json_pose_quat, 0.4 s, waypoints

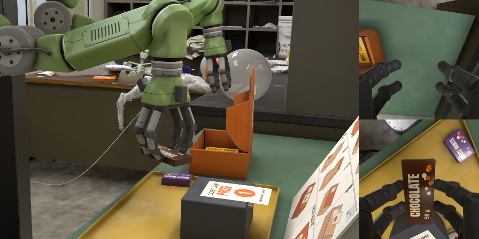R 440 -169 116, 1 0 -100, 57 82 0, 40, tips 19 -28 146, 18 28 146, -18 28 146, -18 -28 146. L 465 369 177, 21 0 -98, -2 100 0, 53, tips 18 34 147, 18 -34 147, -18 -35 146, -18 35 146. Base. Camera 669 -995 369, -23 95 -22, 97 24 3
{"right": {"position": [0.440, -0.169, 0.116], "rotation": [0.003, 0.299, 0.954, 0.000], "gripper": 0.040, "thumb": [0.019, -0.028, 0.146], "index": [0.018, 0.028, 0.146], "middle": [-0.018, 0.028, 0.146], "ring": [-0.018, -0.028, 0.146]}, "left": {"position": [0.465, 0.369, 0.177], "rotation": [0.103, -0.012, 0.995, 0.001], "gripper": 0.053, "thumb": [0.018, 0.034, 0.147], "index": [0.018, -0.034, 0.147], "middle": [-0.018, -0.035, 0.146], "ring": [-0.018, 0.035, 0.146]}, "base": [0.000, 0.000, 0.000]}

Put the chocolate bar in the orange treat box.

{"right": {"position": [0.446, -0.078, 0.119], "rotation": [-0.003, 0.101, 0.995, 0.000], "gripper": 0.025, "thumb": [0.019, -0.016, 0.144], "index": [0.018, 0.011, 0.142], "middle": [-0.018, 0.011, 0.142], "ring": [-0.018, -0.012, 0.142]}, "left": {"position": [0.465, 0.369, 0.176], "index": [0.018, -0.034, 0.146]}}
